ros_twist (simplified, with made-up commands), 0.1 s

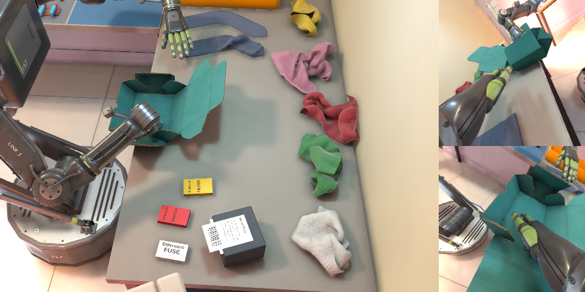R 400 -117 774, -21 -20 -96, 0 98 -20, 29, tips 55 104 74, 27 143 96, 4 154 101, -18 144 98, -39 123 85. L 464 294 805, 8 -26 -96, -28 92 -27, 30, tips 56 -104 75, 27 -144 97, 4 -153 102, -18 -145 98, -40 -121 88. Base. Camera 698 -933 1853, -3 61 -79, 100 6 0

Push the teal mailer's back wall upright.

right_twist: {linear: {x: 0.004, y: 0.021, z: -0.003}, angular: {x: 0.00, y: 0.00, z: 0.00}}
right_gripper: {position: 0.013}
right_thumb: {thumb_x: 0.000, thumb_y: 0.000, thumb_z: 0.000}
right_index: {index_x: 0.000, index_y: 0.000, index_z: 0.000}
right_middle: {middle_x: 0.000, middle_y: 0.000, middle_z: 0.000}
right_ring: {ring_x: 0.000, ring_y: 0.000, ring_z: 0.000}
right_little: {little_x: 0.000, little_y: 0.000, little_z: 0.000}
left_twist: {linear: {x: 0.135, y: -0.031, z: -0.158}, angular: {x: -0.03, y: -0.01, z: 0.07}}
left_gripper: {position: 0.029}
left_thumb: {thumb_x: 0.000, thumb_y: 0.000, thumb_z: 0.000}
left_index: {index_x: 0.000, index_y: 0.000, index_z: 0.000}
left_middle: {middle_x: 0.000, middle_y: 0.000, middle_z: 0.000}
left_ring: {ring_x: 0.000, ring_y: 0.000, ring_z: 0.000}
left_little: {little_x: 0.000, little_y: 0.000, little_z: 0.000}
cmd_vel: {linear: {x: -0.001, y: 0.000}, angular: {z: -0.01}}
